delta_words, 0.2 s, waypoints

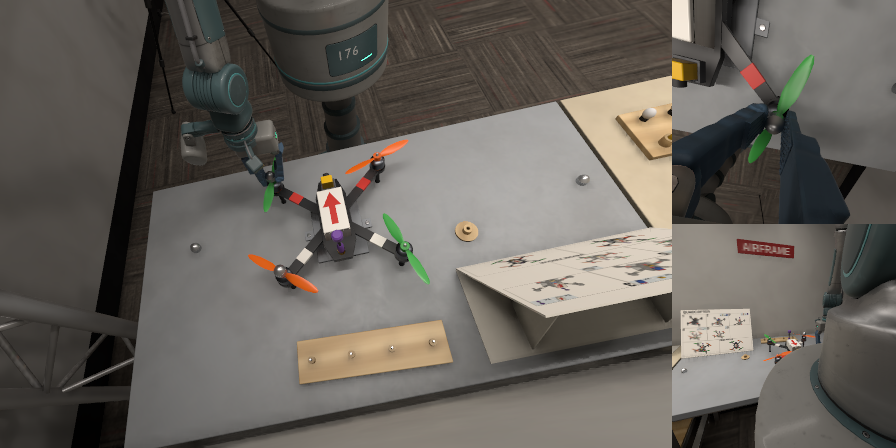R -233 570 417, -1 100 0, -99 -1 -13, 21. Base. Camera 684, -11 89 45, 99 12 0

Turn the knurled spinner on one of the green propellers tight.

R left 1 up 1 away 2 cw 9 open 10 B500500500
